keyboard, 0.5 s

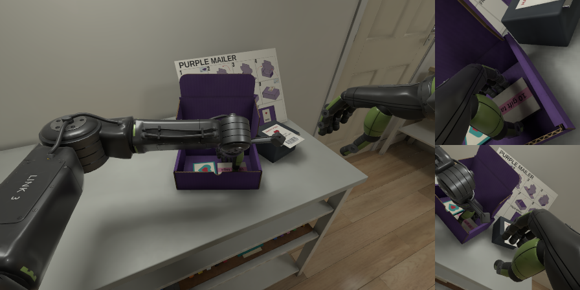R 220 222 310, -16 97 20, -40 -25 88, 36, tips 15 21 125, 21 72 126, 4 72 125, -13 72 122, -28 75 109. L 47 438 453, -1 100 -2, 1 -2 -100, 59, tips 15 -10 125, 21 -85 126, 4 -84 126, -13 -83 121, -27 -90 109. Base. Head 13 37. Camera 457, 0 61 79, 100 0 0

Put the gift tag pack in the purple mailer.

L> z8 thumb 0 16 0 index 0 -10 0 middle 0 -7 1 ring 0 -6 0 little 0 -4 -1
